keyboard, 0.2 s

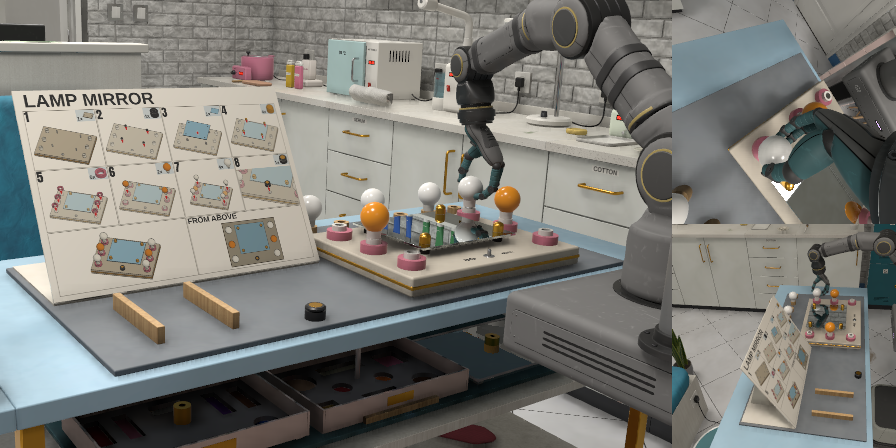R 257 291 1494, -32 89 32, 63 45 -63, 34, tips 14 14 104, 21 61 106, 5 61 106. Base. Camera 1234, 1 24 97, 100 -4 0

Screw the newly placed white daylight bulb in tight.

> q8 x2 thumb -2 -14 2 index 1 8 2 middle 0 8 2
